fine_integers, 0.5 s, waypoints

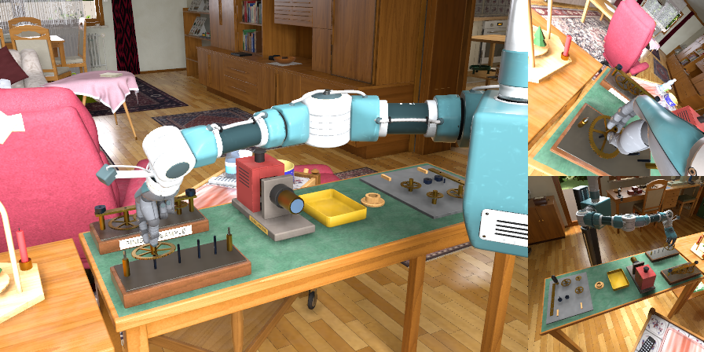R 661 154 102, 0 1 -100, 80 -60 0, 3, tips 15 36 124, 24 54 126, 6 55 125, -10 43 56, -22 41 51. Base. Camera 62 881 553, 41 -85 -34, -90 -44 -1
66116,15386,10195,-28075,-13944,-99,276,1538,3646,12415,2412,5359,12560,614,5485,12492,-974,4283,5580,-2173,4145,5123,0,0,0

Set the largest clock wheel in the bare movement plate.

65979,15439,8839,-28076,-13948,-98,48,1438,4337,12118,2275,5147,12488,612,5258,12378,-983,4277,5600,-2138,4147,5185,-4,-2,1
